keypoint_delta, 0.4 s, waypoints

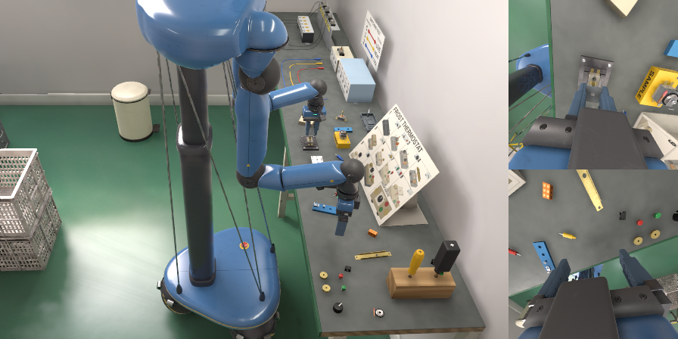R 331 1108 1007, 0 100 0, -17 0 -99, 94. L 299 1177 1594, -1 100 0, 100 1 6, 26. Base. Camera 1246, 3 66 75, 100 -4 0

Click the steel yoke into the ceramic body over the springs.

R500500500 L499510500474500499527501502 B500500500
